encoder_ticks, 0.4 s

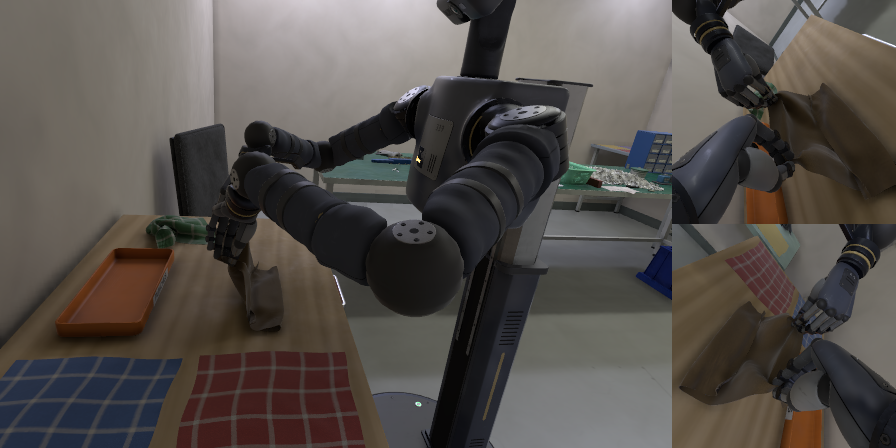R joints 47 40 -50 110 71 -68 -36, 506 -88 927, 25 0 -97, 9 100 2, 0, tips 15 38 125, 21 51 126, 4 49 126, -12 47 122, -28 49 109. L joints 67 43 -76 108 78 -53 -29, 508 62 928, 25 0 -97, -8 100 -2, 0, tips 16 -40 123, 21 -55 125, 4 -55 124, -13 -50 122, -28 -52 109. Torso joints 698. Base. Camera 460 771 1279, -19 -91 -36, -98 17 9
2588,2500,1480,3296,2859,1271,1639,0,15,38,125,21,51,126,4,49,126,-12,47,122,-28,49,109,2815,2534,1186,3279,2935,1442,1721,0,16,-40,123,21,-55,125,4,-55,124,-13,-50,122,-28,-52,109,698,0,0,2048

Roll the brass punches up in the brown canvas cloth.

2522,2568,1484,3473,2751,1309,1725,0,17,58,118,20,41,122,5,42,123,-12,48,122,-28,49,109,2778,2599,1181,3460,2757,1455,1860,0,16,-49,119,21,-47,122,4,-53,123,-13,-51,122,-28,-52,109,698,0,0,2048
